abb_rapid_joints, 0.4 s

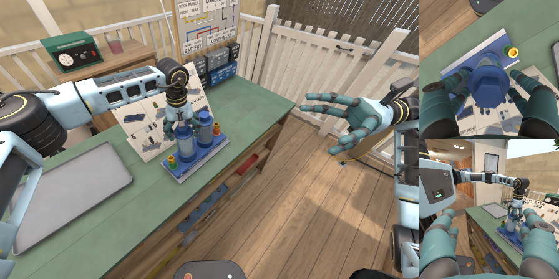R joints 16 42 18 99 -46 104 -149, 391 -264 1235, -9 99 -7, 99 9 6, 112, tips 19 -66 131, 19 66 131, -19 66 131, -19 -66 131. L joints 92 21 -95 75 -87 86 155, 540 79 1052, 0 -1 -100, -19 98 -1, 68, tips 18 42 131, 19 -42 131, -19 -42 131, -19 42 131. Torso joints 793. Base. Camera 131 -4 1490, 65 -2 -76, -3 -100 0
T_ROB_R: MoveAbsJ [15.7,41.6,18.2,99.2,-46.1,103.6,-148.9], vmax, fine, tool0;
T_ROB_R: g_MoveTo 111.7;
T_ROB_R: Set_thumb [18.6,-65.9,131.1];
T_ROB_R: Set_index [18.6,65.7,131.2];
T_ROB_R: Set_middle [-18.6,65.7,131.2];
T_ROB_R: Set_ring [-18.6,-65.7,131.2];
T_ROB_L: MoveAbsJ [92.2,21.4,-94.7,75.3,-86.8,86.4,154.6], vmax, fine, tool0;
T_ROB_L: g_MoveTo 68.3;
T_ROB_L: Set_thumb [18.4,42.3,130.7];
T_ROB_L: Set_index [18.6,-42.2,131.0];
T_ROB_L: Set_middle [-18.6,-42.5,131.2];
T_ROB_L: Set_ring [-18.6,42.3,131.1];
Set_torso [793.3];
Set_base [0.0,0.0,0.0];

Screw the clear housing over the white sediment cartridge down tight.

T_ROB_R: Set_thumb [18.6,-65.8,131.2];
T_ROB_L: MoveAbsJ [92.1,21.3,-94.6,74.9,-86.5,86.6,164.4], vmax, fine, tool0;
T_ROB_L: g_MoveTo 68.0;
T_ROB_L: Set_thumb [18.8,42.9,130.6];
T_ROB_L: Set_index [18.6,-42.6,131.0];
T_ROB_L: Set_middle [-18.6,-42.2,131.2];
T_ROB_L: Set_ring [-18.6,42.6,131.2];
Set_base [0.1,-0.1,0.0];
